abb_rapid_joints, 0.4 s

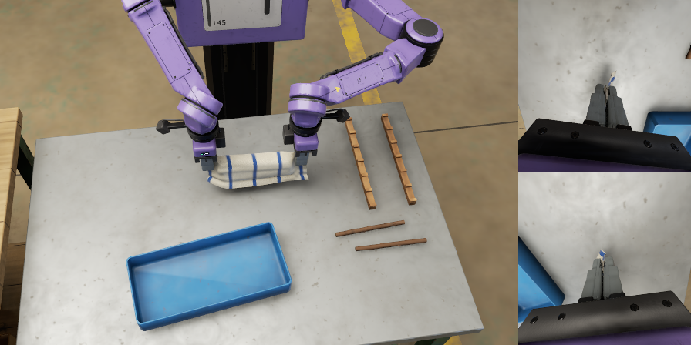R joints 145 5 24 102 -8 -56 -41, 489 -115 99, 0 1 -100, -100 0 0, 6. L joints 87 36 96 101 -53 -116 13, 493 106 98, 0 0 -100, 100 0 0, 7. Torso joints 673. Base. Camera 1252 -78 1209, -55 6 -84, 10 99 1
T_ROB_R: MoveAbsJ [144.6,4.7,24.5,102.4,-8.1,-56.4,-41.1], vmax, fine, tool0;
T_ROB_R: g_MoveTo 6.1;
T_ROB_L: MoveAbsJ [87.3,36.3,96.0,100.6,-52.6,-116.0,12.7], vmax, fine, tool0;
T_ROB_L: g_MoveTo 7.1;
Set_torso [672.9];
Set_base [0.0,0.0,0.0];

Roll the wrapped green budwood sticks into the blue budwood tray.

T_ROB_R: MoveAbsJ [144.6,4.7,24.4,102.4,-8.2,-56.4,-41.1], vmax, fine, tool0;
T_ROB_R: g_MoveTo 2.1;
T_ROB_L: g_MoveTo 5.6;
